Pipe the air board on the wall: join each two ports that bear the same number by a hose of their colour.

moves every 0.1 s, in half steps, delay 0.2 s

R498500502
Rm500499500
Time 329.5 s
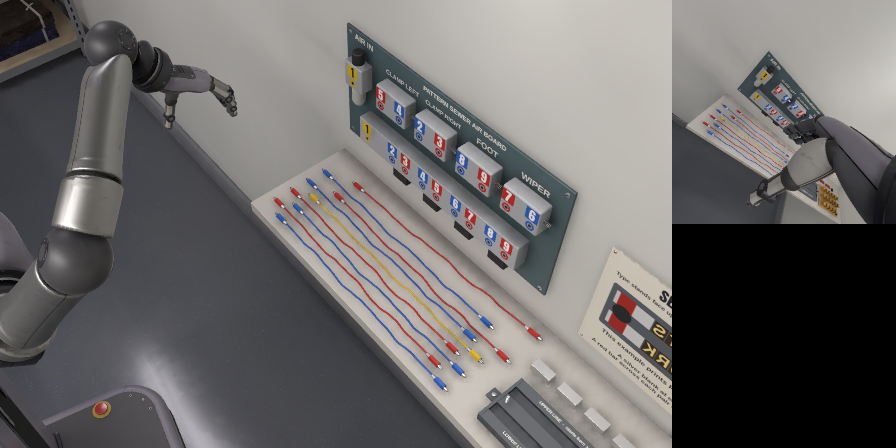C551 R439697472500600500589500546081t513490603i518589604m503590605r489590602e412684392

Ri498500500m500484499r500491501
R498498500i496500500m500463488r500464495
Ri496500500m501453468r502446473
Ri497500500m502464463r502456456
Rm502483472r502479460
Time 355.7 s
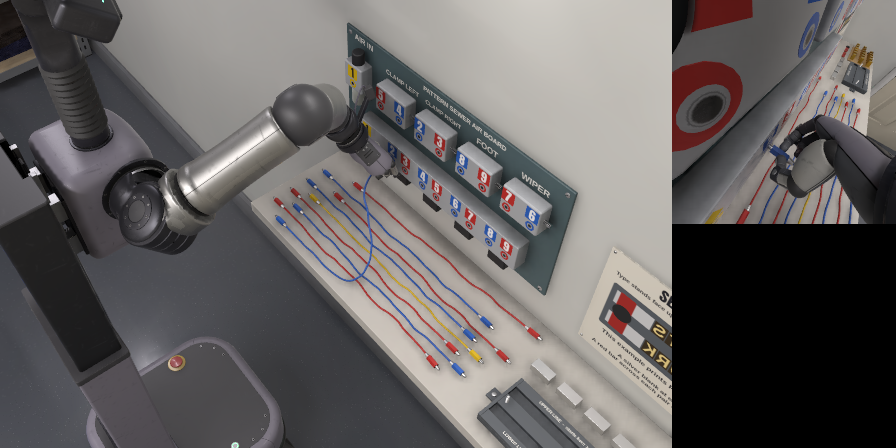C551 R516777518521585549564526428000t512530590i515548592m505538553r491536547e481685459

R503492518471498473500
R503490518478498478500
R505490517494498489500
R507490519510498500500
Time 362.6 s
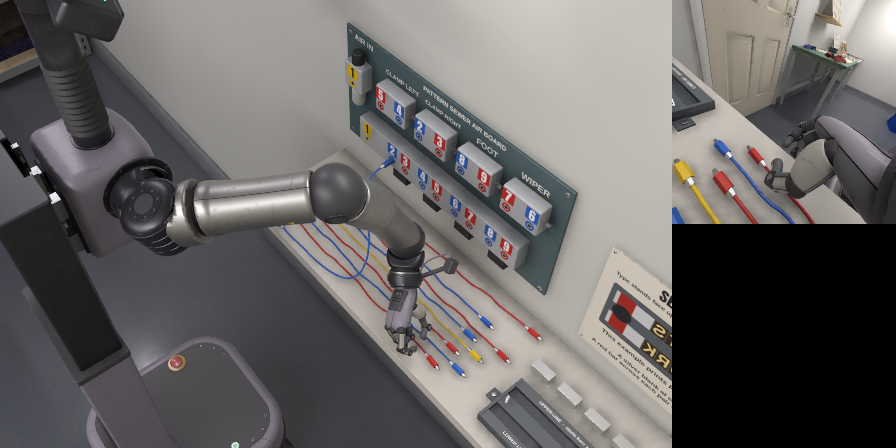C551 R529805429542585468439500420010t514523590i514556592m505537562r491534555e493707438

R511506492
R524518484500498500500
R531528478
R527532479
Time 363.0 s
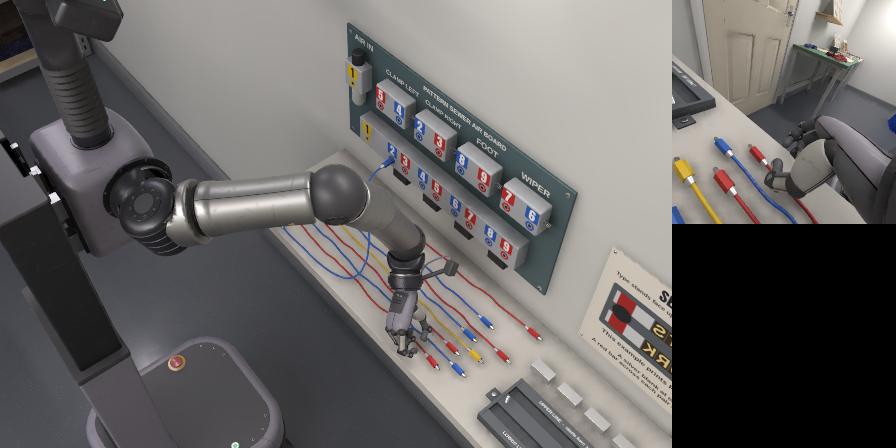C551 R530806427542585468440500420010t514523590i514556592m505537562r491534555e493709438

R516530487
R507526495
hold
R498506500
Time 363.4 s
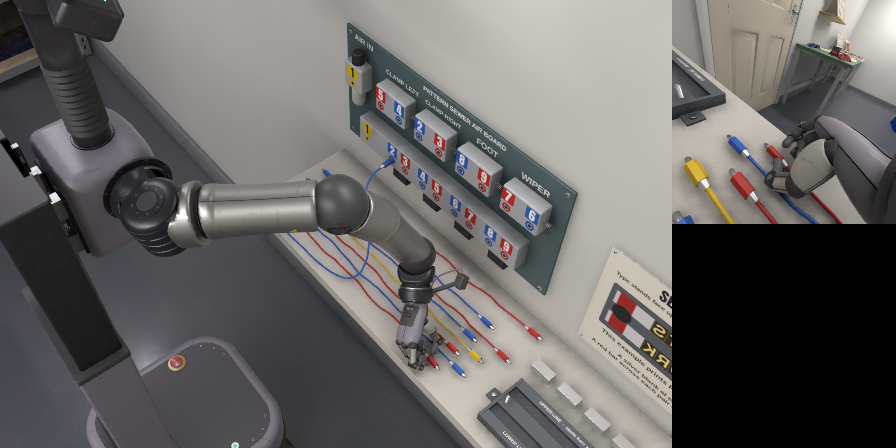C551 R534811425542585468440500420010t514523590i514556592m505537562r491534555e494713438

hold
Rt501503500i501495500
Rt501504500
Rt500504500i500495500
Rt500503500i500495500
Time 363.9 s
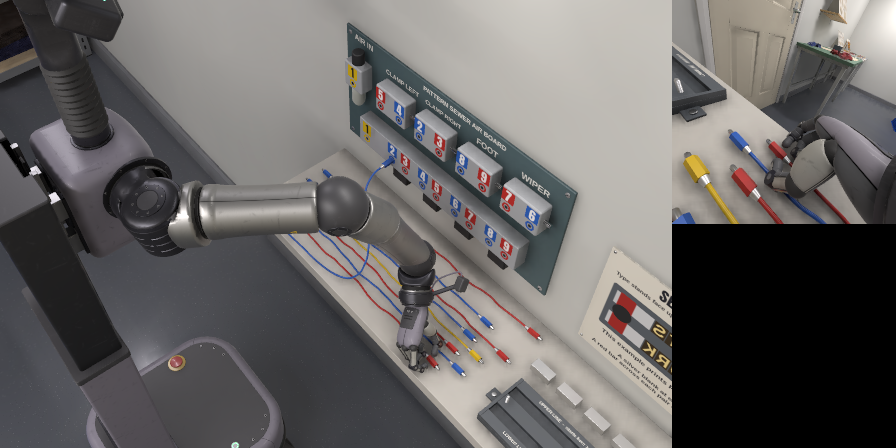C551 R534813425542585469440500420010t514524590i514555592m505537562r491534555e494715439

Ri501495500
Rt500502500i500499500
Rt501506496i502492495m500500499r500500499
Rt502514492i503485490m500500497r500500498
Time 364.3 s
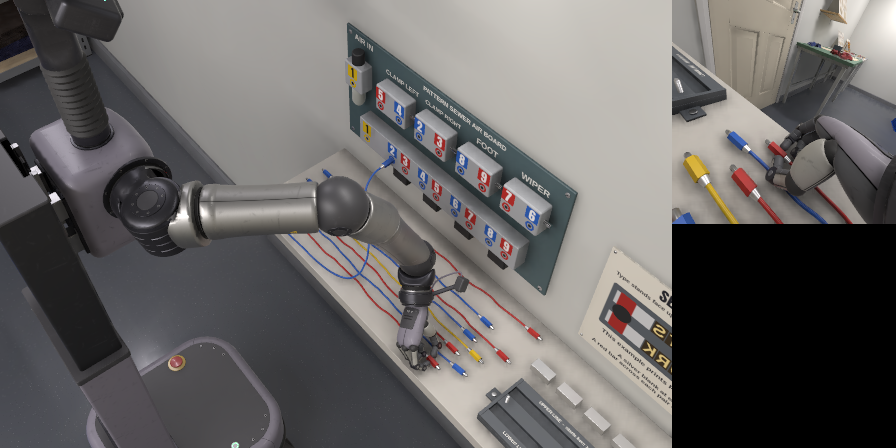C551 R534813425542585469440500420003t515527591i515549593m505537562r491534555e494715438

Rt502518489i504482487
Ri503482488m500500497r500500498
R500498500i504483489m500500497r500500498
R500486500t502513493i503486492r500500498
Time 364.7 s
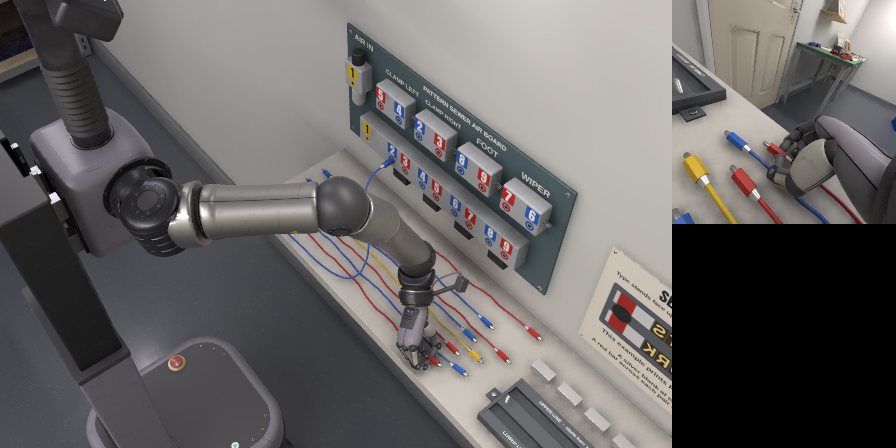C551 R534813425542585468440500420001t515528590i516547591m505537560r491534554e494715438

R500474502m500500497r500500498
R503460504r500500498
R505456507t501511495i502489493m500500498r500500498
R505466507m500500498r500501498
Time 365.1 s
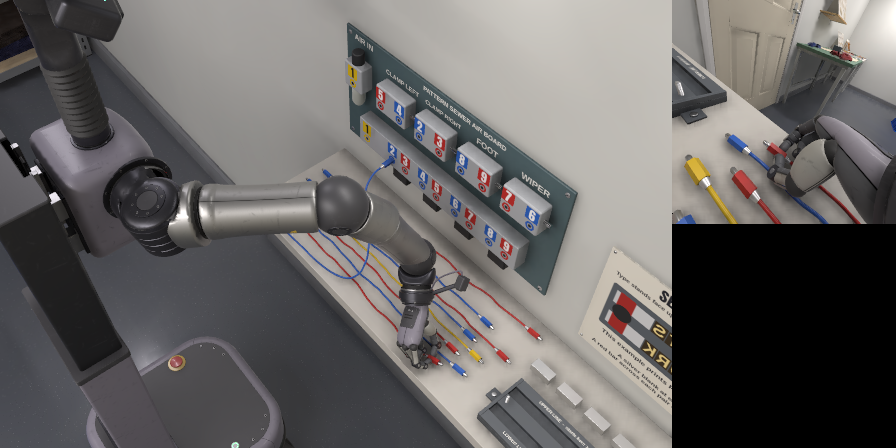C551 R534811425542585468440500420000t515529590i515547592m505537556r491534551e494714438

Rr500501498
hold
R498496500m500501499r500501498
hold
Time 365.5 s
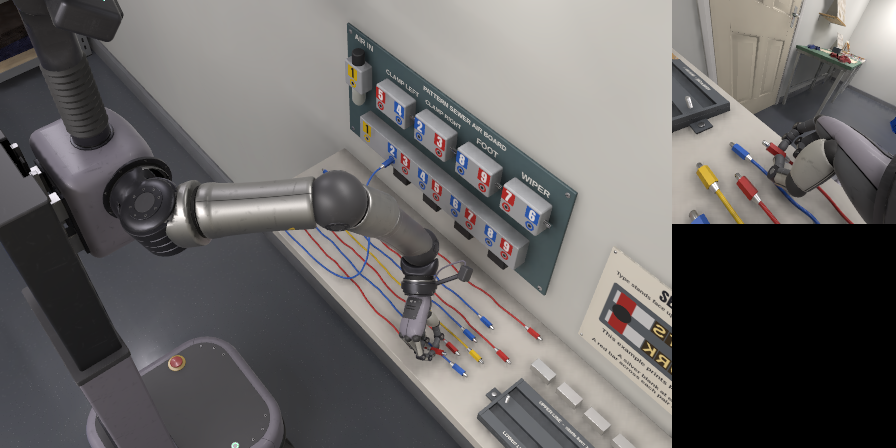C551 R535806426542585469440500420000t514529590i517546592m505537554r491534549e493710437

hold
R498498500
hold
hold
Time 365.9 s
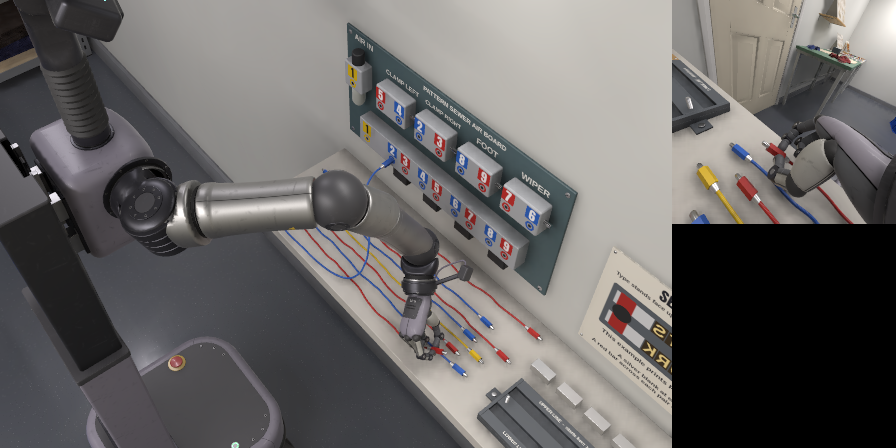C551 R535805425542585468440500420001t514529591i517546592m505538553r491535547e493710437

R498490502500498500500
R496478503502496500500
R493456507506490501500
R488436512510482500500t503512494i500489494r500501500
R486418523514472502500
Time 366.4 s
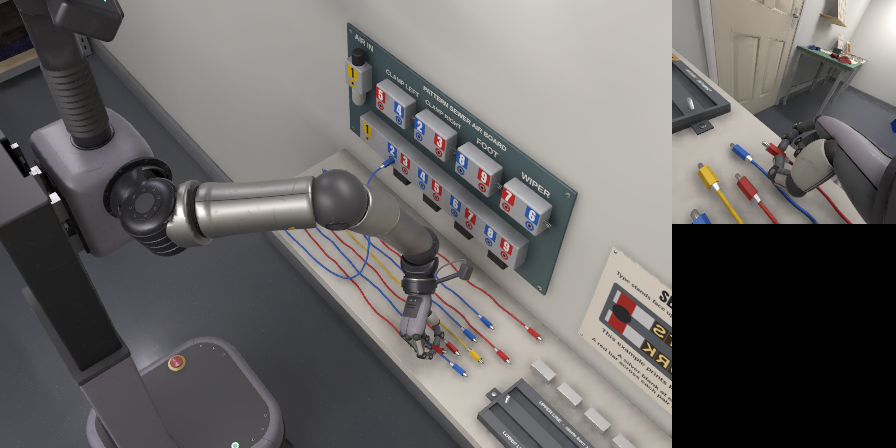C551 R535804426543585469441500419001t514529591i517546592m505538553r491535547e493709436

R481410532517466503500
R477408543519464503500t503513493i501488493
R475412551521462502500t503511494i501489493
R470420560521462502500
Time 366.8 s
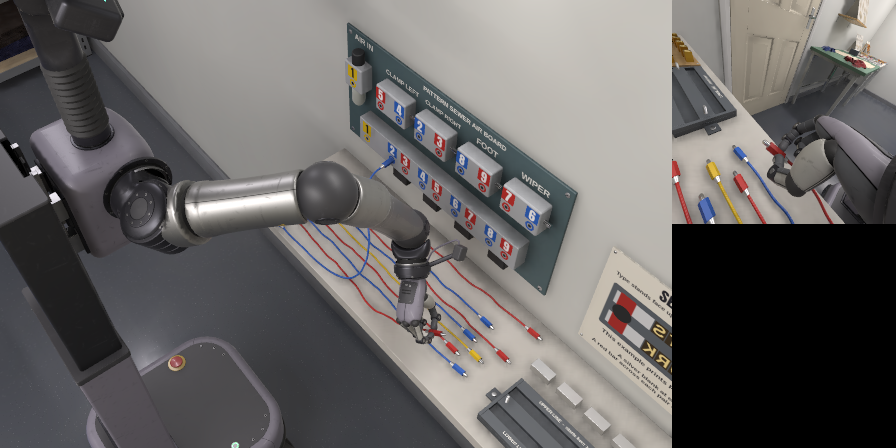C551 R534792429545587482453506412001t515529591i517546592m505538553r491536547e489696429

R467430569521460504500t502514492i503487491
R467438577521460504500t502516491i503485490
R466448583523460504500t503518489i504483488
R465456589523462502500t503517490i504484489
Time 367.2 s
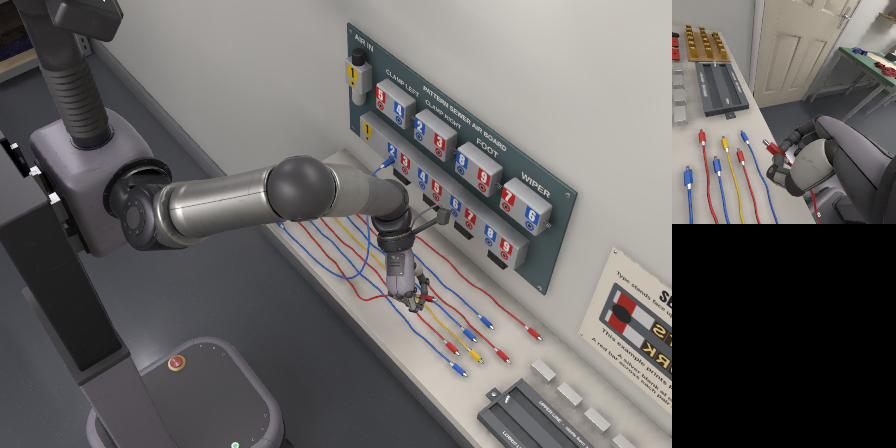C551 R529779439546589503473517405001t516529591i515546592m505538553r491536547e481685421

R464464594523462502500t503518489i504483488
R464474598523460504500t502516490i503485490m500500499
R465480600521460504500t501511493i502490493
R467488599523460504500
